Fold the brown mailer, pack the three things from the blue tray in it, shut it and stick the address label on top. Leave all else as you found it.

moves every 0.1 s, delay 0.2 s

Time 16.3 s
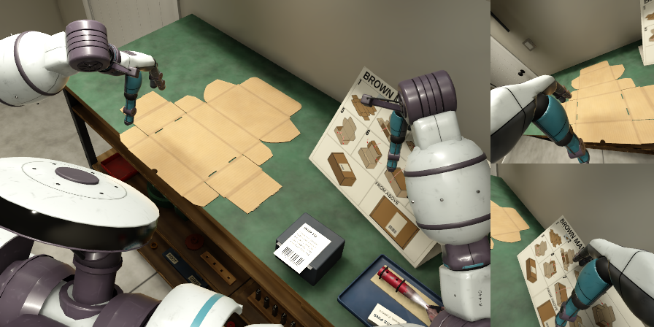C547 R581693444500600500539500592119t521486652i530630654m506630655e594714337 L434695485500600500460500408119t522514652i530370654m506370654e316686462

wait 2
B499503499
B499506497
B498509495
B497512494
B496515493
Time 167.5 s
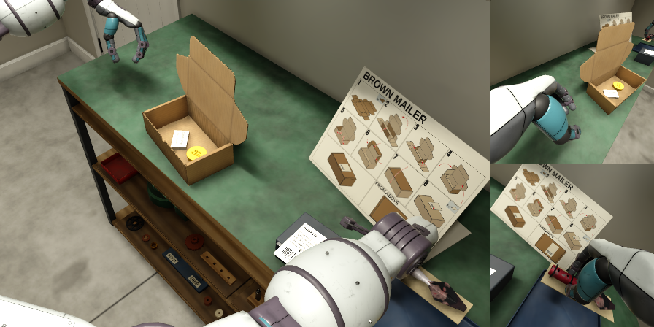C547 R578723387505600504574493567018t522539652i529577654m506578654e466652300 L407716562496585448404482478037t521471653i530413654m506413654e295685520

hold
R499498500
hold
R500499500
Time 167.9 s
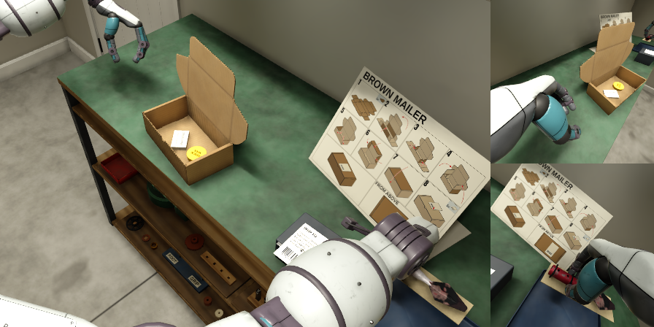C547 R578723387505600504574493567018t522539652i529577654m506578654e466652301 L407716562496585448404482478037t521471653i530413654m506413654e295685520

hold
hold
R478498513500501500500
R457498527500502500500
R447497533500503499500
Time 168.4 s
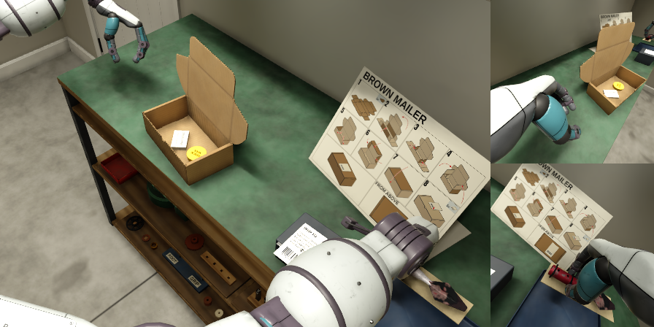C547 R577723387505600504574493567018t522539652i529577654m506578654e466652300 L407716562496585448404482478037t521471653i530413654m506413654e295685520

R447496532500503500500e496492486
R447498533500502501500e497493491
R449499533500502501500e499496496
R449499533500503501500e500499499
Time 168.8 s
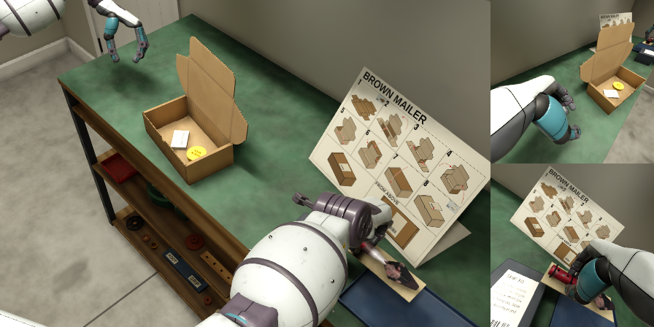C547 R555722401506600504577493564018t522539652i529577654m506578654e464649292 L407716562496585448404482478037t521471653i530413654m506413654e295685520

R448498532500503501500e501501502
R448497532500502500500e502501506
R448497532500502500500e503502510
R448498533500503501500e504504513
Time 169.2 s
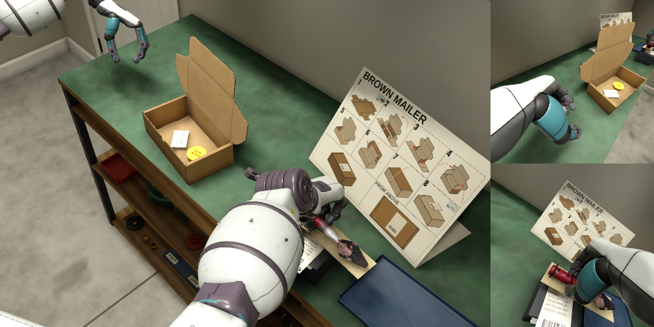C547 R533721414506600504579493561018t522539652i529577654m506578654e464648291 L407716562496585448404482478037t521471653i530413654m506413654e295685520

R449499533500503501500e506503518
R450499534500502501500e507503523
R451497536500502500500e507505527
R453498539e508505534
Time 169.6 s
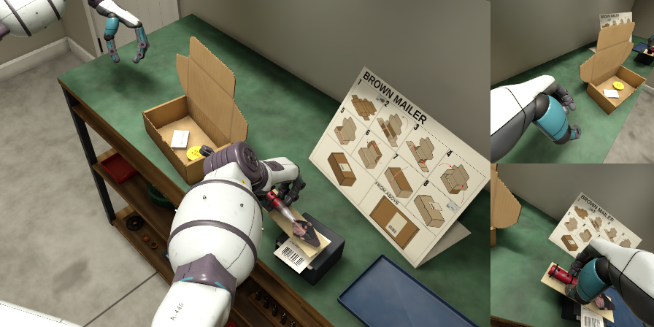C547 R510721428506600504582493557018t522539652i529577654m506578654e466650297 L407716562496585448404482478037t521471653i530413654m506413654e295685520

R456499541499501500500e509504541
R460500545499501501500e508506546
R464500549t502521493m500493497e506507550
R466501551500500500500e504507554
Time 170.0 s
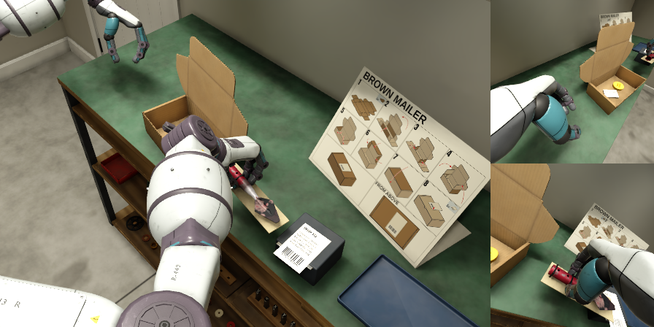C547 R490720445506600504583493555018t522539652i529577654m506578654e469652311 L407716562496585448404482478037t521471653i530413654m506413654e295685520

R467501551e501507555
R468500551e499505555
R469499552e496505557
R468502552e493506557
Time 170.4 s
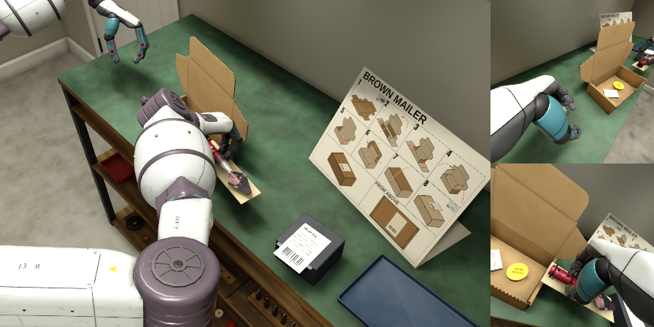C547 R476721467506600504583493555018t522539652i529577654m506578654e471655333 L407716562496585448404482478037t521471653i530413654m506413654e295685520

R468500552e490505557
R469500552e487504556
R468501551e484505555
R468500551e481504555
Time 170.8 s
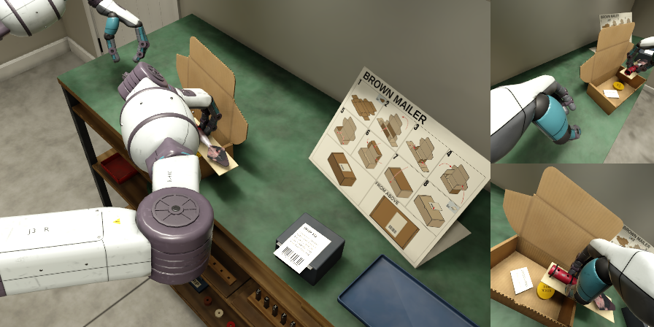C547 R462721489505600503583494555018t522539652i529577654m506578654e468657358 L407716562496585448404482478037t521471653i530413654m506413654e295685520

R471500548e479503550
R482501530e486502531
R494499510
hold
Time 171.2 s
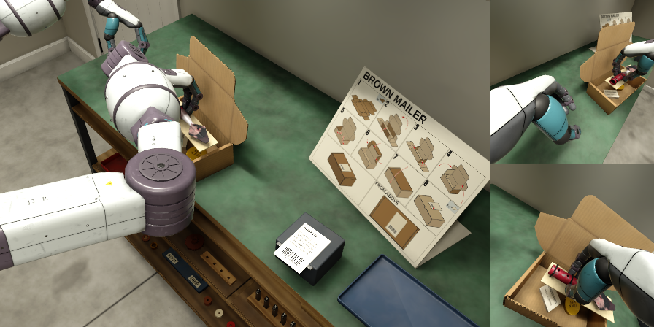C547 R449722510505600503583494555018t522539652i529577654m506578654e460659381 L407716562496585448404482478037t521471653i530413654m506413654e295685520

hold
Rt501521493
hold
R499501501
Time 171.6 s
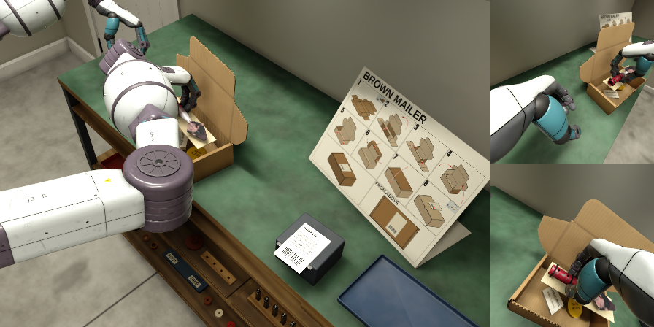C547 R449722511506600504583493555018t522539652i529577654m506578654e458659384 L408716562496585448404482478037t521471653i530413654m506413654e295685520

R499501501
hold
hold
hold
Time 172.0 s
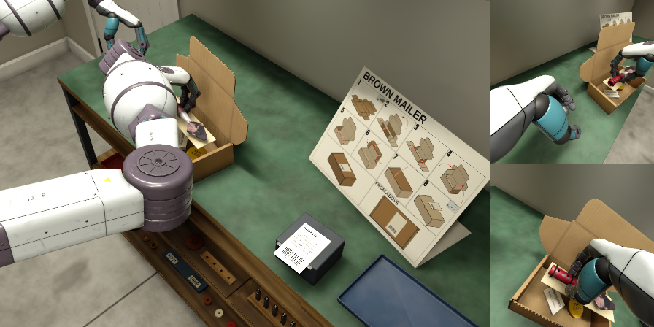C547 R449722511506600504583493555018t522539652i529577654m506578654e458659384 L407716562496585448404482478037t521471653i530413654m506413654e295685520

hold
R499512502497502499500
R498524504495504499500
R498532504e491513513
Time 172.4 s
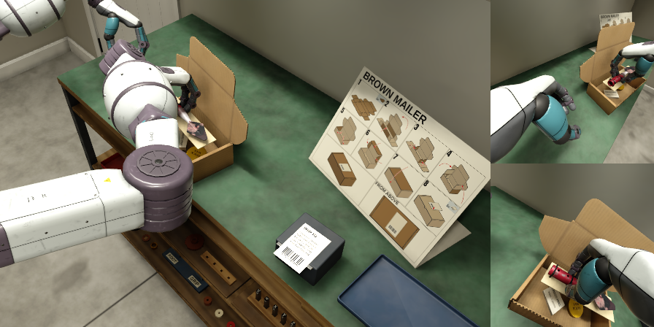C547 R449722511506600503583493555018t522539652i529577654m506578654e458659384 L407716562496585448404482478037t521471653i530413654m506413654e295685520

R499532502e494513506
R500530499e495514502
R500526499e496513501
R500521499
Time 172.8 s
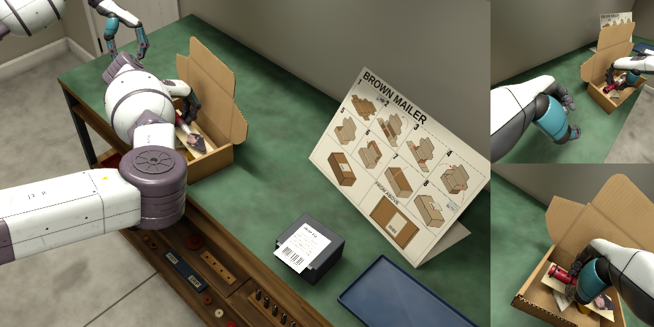C547 R448736512506600499585495552018t522539652i529577654m506578654e455664389 L407716563496585448404482478037t521471653i530413654m506413654e295685520

R499516500
R499507501
hold
hold
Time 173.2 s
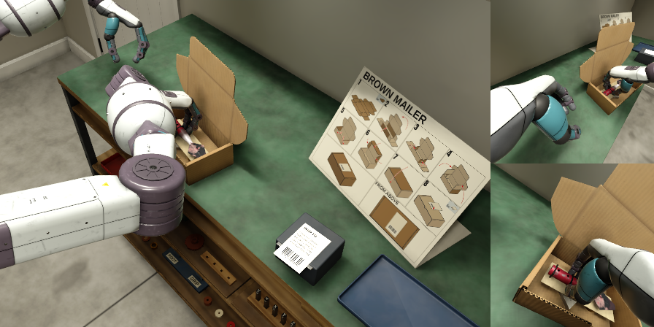C547 R448744512506600499585495552018t522539652i529577654m506578654e453669389 L407716562496585448404482478037t521471653i530413654m506413654e295685520

hold
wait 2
R501500499
R501499499
hold
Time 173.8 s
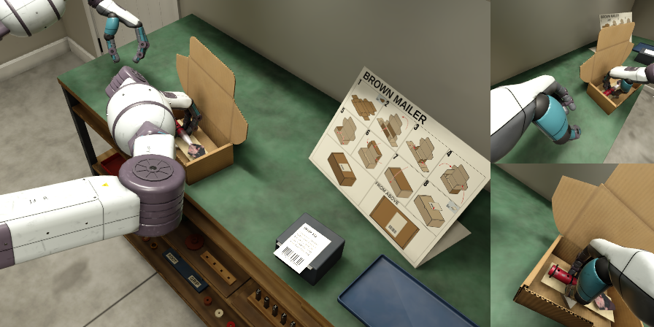C547 R448745512506600499585495552018t522539652i529577654m506578654e453670389 L407716562496585448404482478037t521471653i530413654m506413654e295685520

hold
hold
R500501500
R500502500t500516496i500489497m500494498
Rt500505499i500496499m500498499
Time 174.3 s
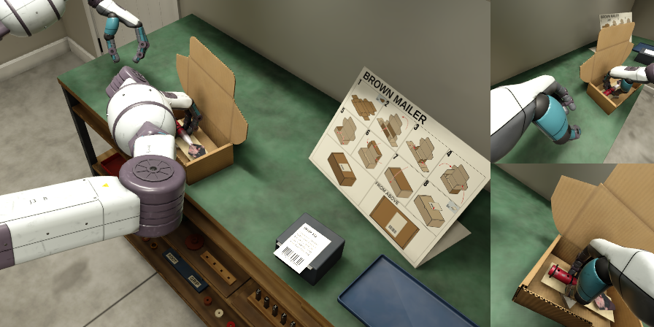C547 R449745512506600499585495552018t522539652i529577654m506578654e453670388 L407716562496585448404482478037t521471653i530413654m506413654e295685520

Rt500499500i500501500m500501500
hold
Ri500501500m500501500
Rt500499500i500501500m500501500
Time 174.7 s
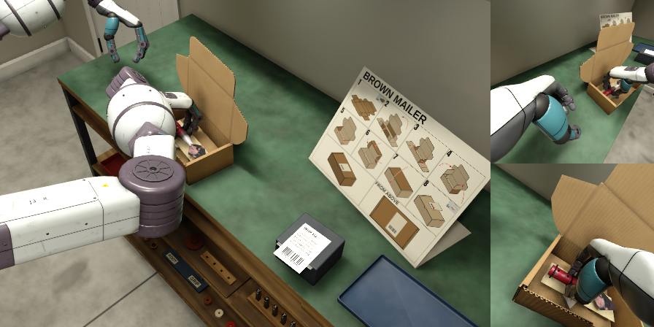C547 R449745512506600499585495552021t522537653i529579654m506579654e453670389 L407716562496585448404482478037t521471653i530413654m506413654e295685520

Rt500497500i500503500m500503500
Rt500492500i500508500m500508500
Rt500489500i500508500
Rt500489500
Rt500495500
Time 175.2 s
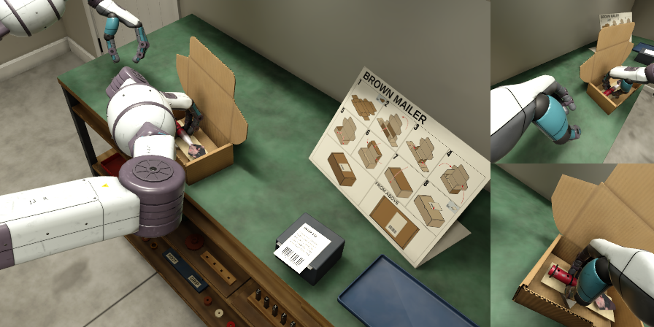C547 R449745512506600499585495552027t522535652i529583654m506583654e453670389 L407716562496585448404482478037t521471653i530413654m506413654e295685520

Rt500500501
Rt500502501
hold
R500497500
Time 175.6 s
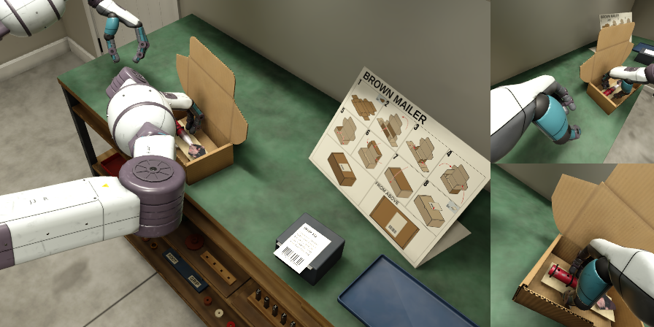C547 R449745512506600499585495552042t521526653i529588654m506588654e453670389 L407716562496585448404482478037t521471653i530413654m506413654e295685520

R500486500
R500472500e504484500 L501500498501502499500t500498500m500502500
R500460500e506477500 L508502485505513496500t500497500i500503500m500503500
R501452499t500502500m500499501e507475499 L516504472509524493500t501495499i500501500m500501500
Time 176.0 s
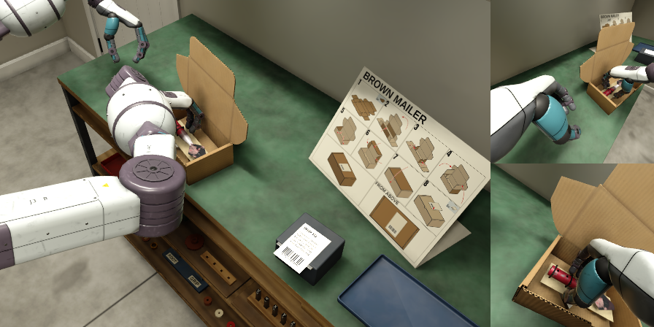C547 R449743512507600499585495552040t522527653i529588654m506588654e454669388 L407716562496585448404482478037t521471653i530413654m506413654e295685520

R504449494t500505500i500496501m500496501e510475493 L521507465510529492500t500499500i500499500m500501500
R509445488501500500500m500496500e513473485 L521505466510530491500i500501500m500501500
R512446481502499499500t500501500i501499500m500499500e515473476 L520505466511530491500t500496500i500503500m500502500
R514447476502498499500t500505499i500498499m500498499e516474470 L519505466511530491500t500500501i500499500m500501500
